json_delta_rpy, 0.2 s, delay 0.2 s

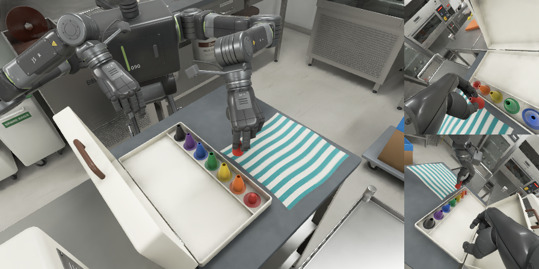R 470 -96 1081, 0 0 -100, 90 43 0, 21, tips 15 22 124, 15 72 125, 6 43 74, -10 40 66, -21 39 59. L 638 119 1021, -1 0 -100, -98 21 1, 10, tips 15 -33 124, 24 -57 126, 6 -60 125, -10 -41 57, -21 -41 52. Base. Camera 1027 -93 1508, -67 21 -72, 37 92 -8

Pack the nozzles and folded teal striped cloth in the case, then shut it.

{"right": {"position": {"x": 0.0, "y": -0.4, "z": 0.0}}, "left": {"position": {"x": 35.6, "y": -3.7, "z": 0.5}, "rotation": {"roll": -0.5, "pitch": 0.0, "yaw": 1.2}, "grip": 0.00}}
